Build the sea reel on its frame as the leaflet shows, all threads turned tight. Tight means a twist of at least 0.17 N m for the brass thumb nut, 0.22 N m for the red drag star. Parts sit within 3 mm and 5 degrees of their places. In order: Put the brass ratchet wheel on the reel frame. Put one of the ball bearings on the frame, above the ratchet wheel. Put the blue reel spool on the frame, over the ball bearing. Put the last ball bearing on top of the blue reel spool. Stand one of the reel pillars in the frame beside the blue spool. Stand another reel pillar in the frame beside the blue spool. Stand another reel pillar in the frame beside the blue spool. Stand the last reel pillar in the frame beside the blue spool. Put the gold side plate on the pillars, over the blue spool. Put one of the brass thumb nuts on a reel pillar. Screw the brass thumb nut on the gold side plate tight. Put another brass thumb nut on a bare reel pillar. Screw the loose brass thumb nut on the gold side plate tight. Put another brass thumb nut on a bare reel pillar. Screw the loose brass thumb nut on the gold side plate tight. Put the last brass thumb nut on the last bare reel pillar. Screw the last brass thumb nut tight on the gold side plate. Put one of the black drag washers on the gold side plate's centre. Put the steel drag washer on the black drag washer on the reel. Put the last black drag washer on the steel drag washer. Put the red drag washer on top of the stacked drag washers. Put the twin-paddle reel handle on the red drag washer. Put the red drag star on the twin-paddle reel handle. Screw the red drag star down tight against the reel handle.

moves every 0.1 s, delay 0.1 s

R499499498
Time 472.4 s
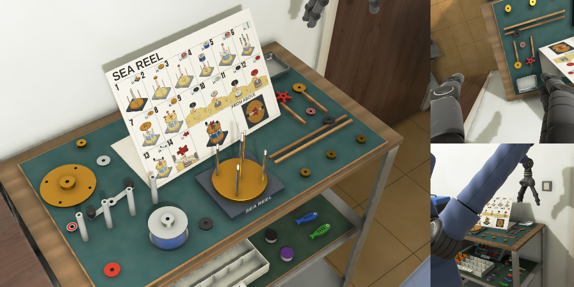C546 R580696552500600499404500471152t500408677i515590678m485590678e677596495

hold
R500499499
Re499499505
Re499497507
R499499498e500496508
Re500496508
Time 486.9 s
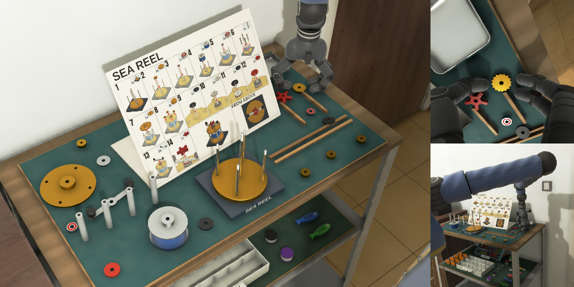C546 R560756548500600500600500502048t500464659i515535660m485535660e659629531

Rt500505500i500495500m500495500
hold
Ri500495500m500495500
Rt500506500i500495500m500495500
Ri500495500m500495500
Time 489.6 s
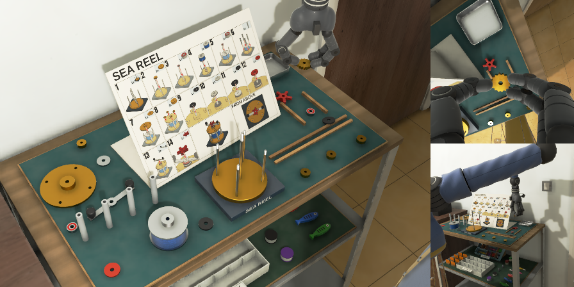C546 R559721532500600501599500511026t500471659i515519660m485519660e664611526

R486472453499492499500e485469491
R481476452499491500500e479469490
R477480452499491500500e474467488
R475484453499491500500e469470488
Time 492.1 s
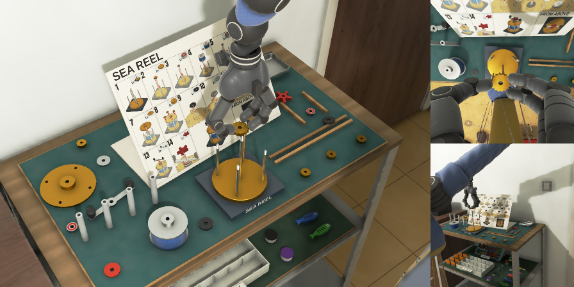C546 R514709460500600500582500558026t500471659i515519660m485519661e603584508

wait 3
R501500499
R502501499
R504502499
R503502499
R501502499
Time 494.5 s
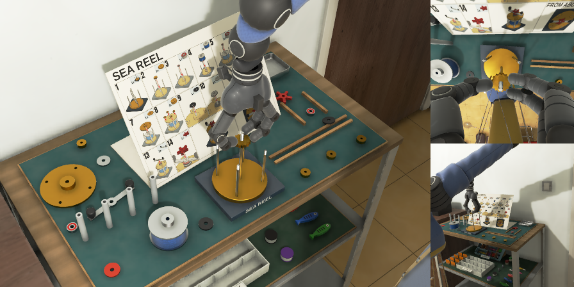C546 R515719460500600500582500558026t500471659i515520660m485519660e601590511

Rt500506497m500495498
hold
R499504499e499502501
R499512499e496507502
R499522499t500507497m500494497e493514505
R499529499
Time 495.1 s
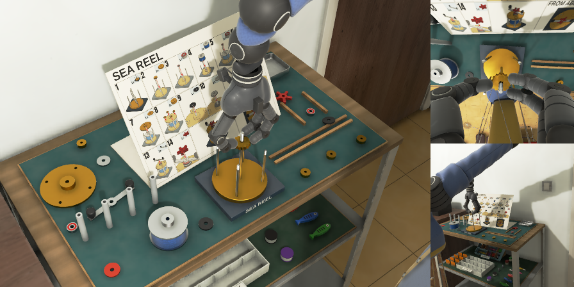C546 R515721460500600500582500558026t500471659i515520660m485520660e600591511

R500528499i500494498
R500524499t500508497m500493497
R500517499
R500511499t500507496m500494497
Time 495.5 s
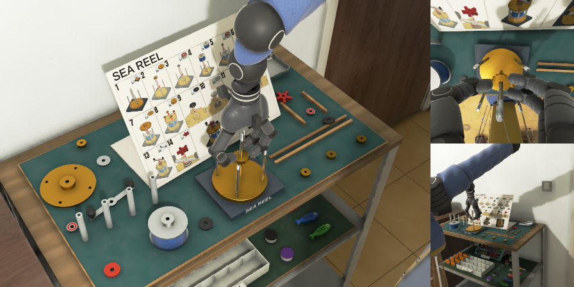C546 R515734460501600500582500558026t500471659i515519661m485520660e595600514

R500507499t500508496i500494497m500493497
R500504499t500507496i500495497m500494497
Rt500506497i500496498m500495498
Ri500495498
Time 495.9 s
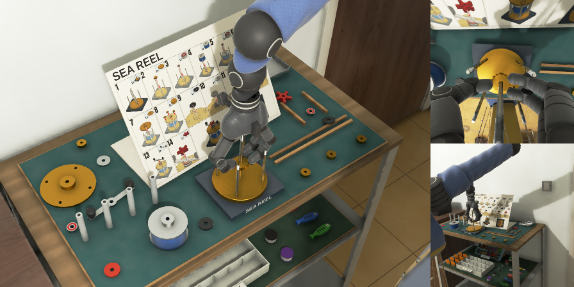C546 R515737460500600500582500558026t500471659i515519661m485519660e595602514

Rt500507496m500494497
Rt500507497
R499499499t500505498i500496498m500496498
Rt500502499i500498499m500498499
R500498499t500499500i500501500m500501500
R500492499t500498500i500502500m500502500
R500483498t500496500i500504500m500504500
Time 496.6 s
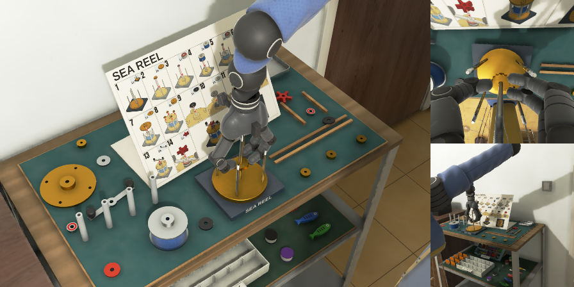C546 R515737460500600500582500558026t500471659i515519661m485520660e595601514

R500471498t500492500i500511500m500511500e509482495
R500460498i500513500m500512500e514475493
R500454498t500497500e516474493
R500455498t500501499i500505499e516476493
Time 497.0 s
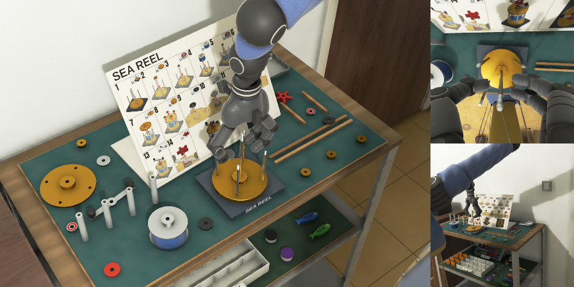C546 R515724460500600500582500557044t500463659i515530661m485530661e601591511

R497461498500499500500
R492471499500497500500
R480483500500494499500
R466495500500490499500
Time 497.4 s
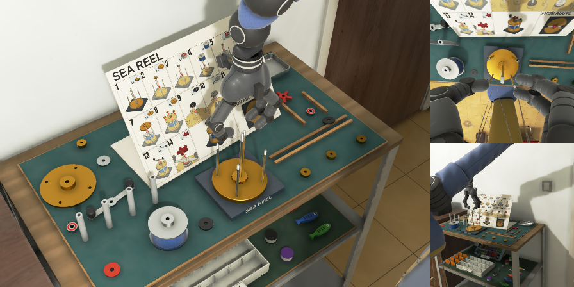C546 R513709460499600500580500560046t500465658i515533660m485533661e602584508

R454503498501486500500
R449507496501484500500e458504483
R448508493500483500500e456504480
R448508490500483501500
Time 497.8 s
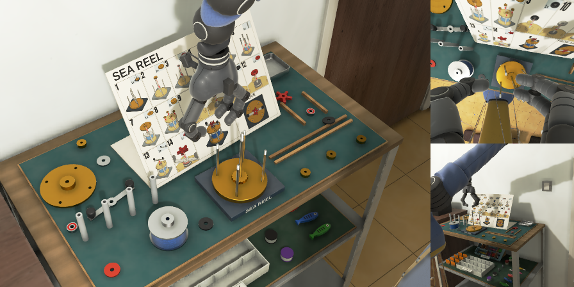C546 R493711460501600500566500575046t500465658i515533660m485533661e584585500

R449508486501482501500
R450509483501482501500
R450509480501482501500
R450509478500482501500
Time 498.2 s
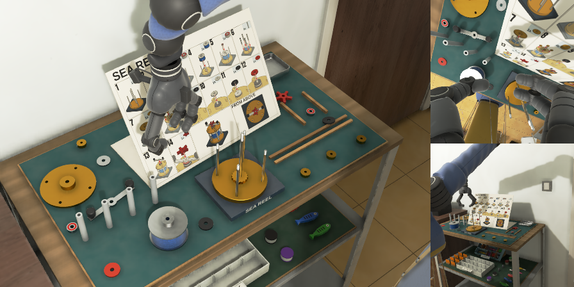C546 R471715454501600500544500590046t500465658i515533660m485533661e564588488

R451509475500482501500e458508466
R453508474501483502500
R453507473501483502500
R453508473500483501500
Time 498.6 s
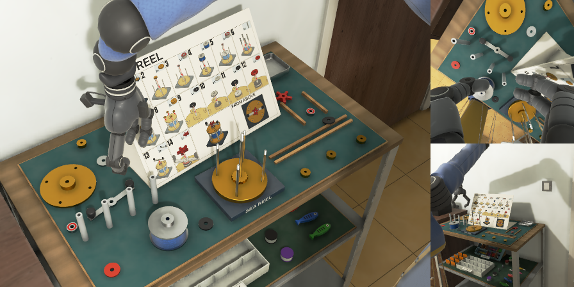C546 R453718446501600500522500598046t500465658i515533660m485533661e550590477

R453509472500482501500
R454509472501482501500
R457511475501484501500
R462513477500486501500
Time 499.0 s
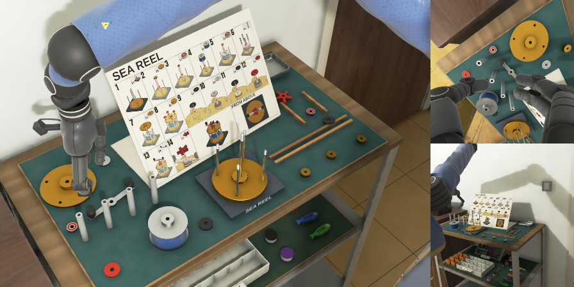C546 R430723433501600500493500600046t500465658i515533660m485533661e530597454

R473523484500490501500
R485534491500494501500
R494540496
R499541499
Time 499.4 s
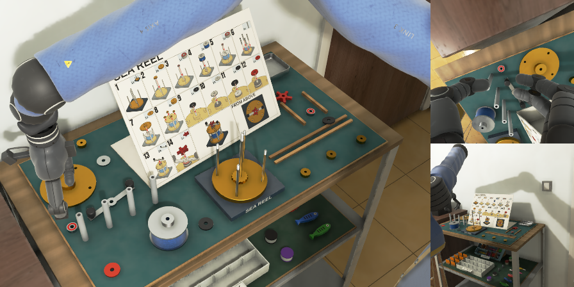C546 R419735428501600500480500598046t500465658i515533660m485533661e522608446

R501535500
R502528500
R502518499501500501500
R501511499e497516504
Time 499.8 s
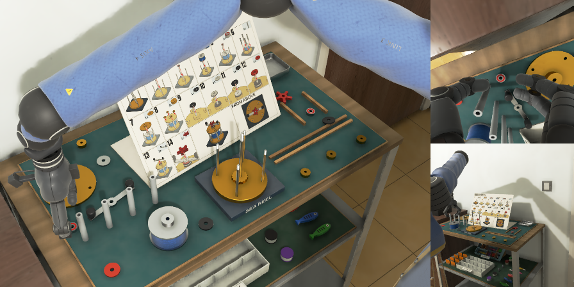C546 R419749428501600500480500598046t500465658i515533660m485533661e520616447

R501506499e499516507
R501505500e498515505
Re498510502
hold
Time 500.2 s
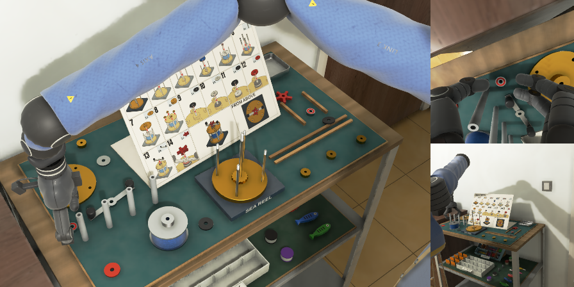C546 R419752428500600500480500598046t500465658i515533660m485533661e519620449

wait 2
R501499500
hold
R502500501
hold
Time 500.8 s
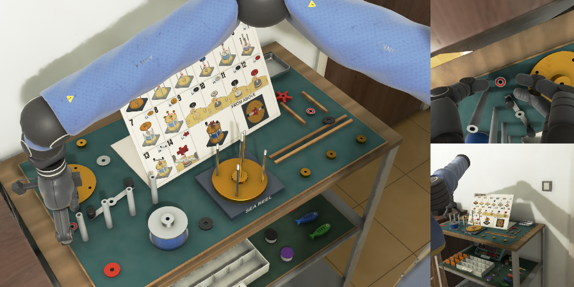C546 R419752428500600500480500598046t500465658i515533660m485533661e519620450

hold
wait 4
R502500500t500504500i500495500m500494499
R503502499
R503503498i500495500
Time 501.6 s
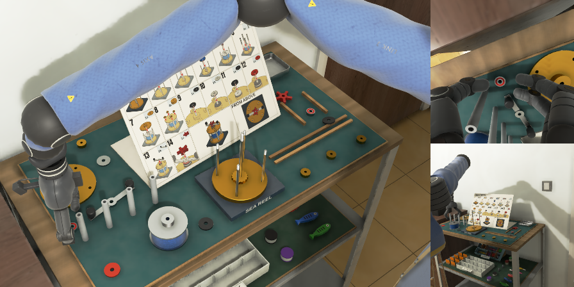C546 R420753428500600501480500598041t500467658i515531660m485531660e519620450

R503503498t500505500i500495500m500496500
R502504499t500502500i500499500m500499500
R501504499i500498500m500498500
R500504499m500499500
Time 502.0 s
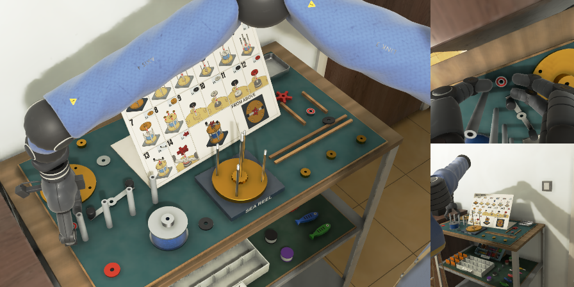C546 R420755428500600500480500598033t500471658i515527660m485526660e519622450

R501502500
R501501500t500501500
hold
Rt500502500i500499500m500499500
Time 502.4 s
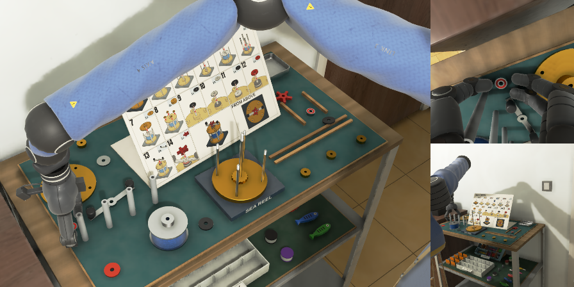C546 R420757428500600500480500598032t500471658i515526660m485526660e519623450

R501498499t500504499i500497499m500497499
Rt500501500i500500501m500500501
hold
R501498499i500501501
Rm500501500
R500498499
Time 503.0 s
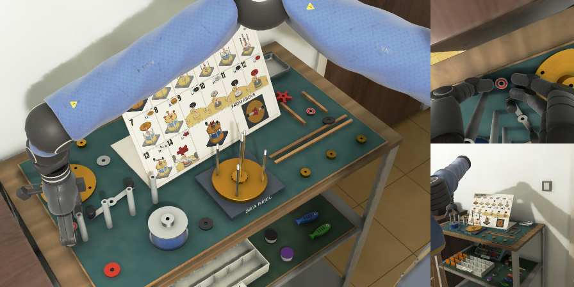C546 R420756427500600500480500598030t500473658i515525660m485525661e519622450

hold
hold
Rt500505501i500495500m500495500
hold
Rt500505500i500495500m500495500
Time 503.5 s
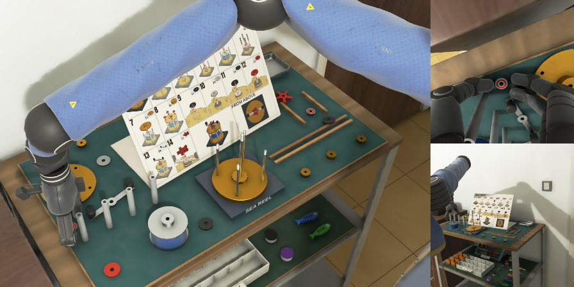C546 R420756427500600500480500598028t500474658i515524660m485525660e519622450

Rt500504500i500495500m500495500
Ri500495500m500495500
Rt500503500i500495500m500495500
Rt500498500i500495500m500495500
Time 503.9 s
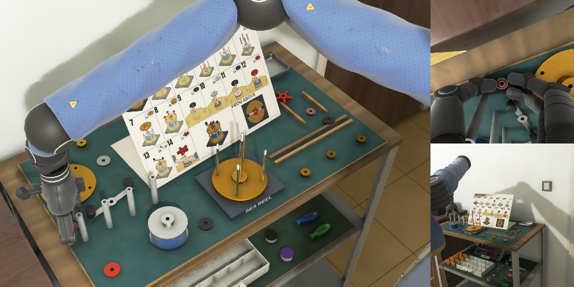C546 R420756427500600500480500598015t500480659i515517660m485518660e519622450

Ri500495500m500495500
Ri500495500m500500499
Ri500494500m500501500
Ri500494500m500502500
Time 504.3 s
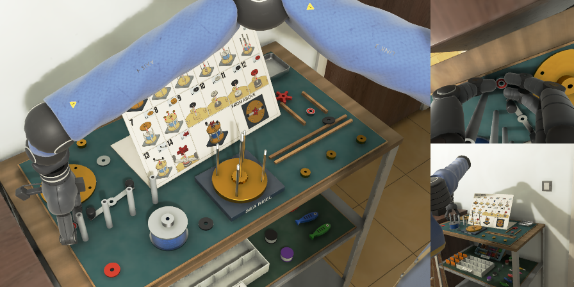C546 R420756427500600500480500598013t500478659i515511661m485514660e519622450

Rt500504499i500499499m500497500
Rt500505498i500500498m500496499
Rm500497499
R501497499
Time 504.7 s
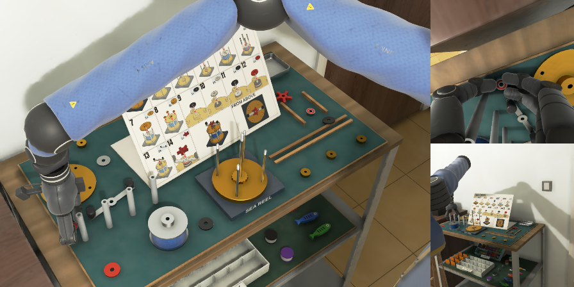C546 R420756427500600500480500598010t500479659i515509660m485514661e519622450

R501490499m500496498
R501480499t500504498i500499499
R501468500
R502459500499500500500i500499500
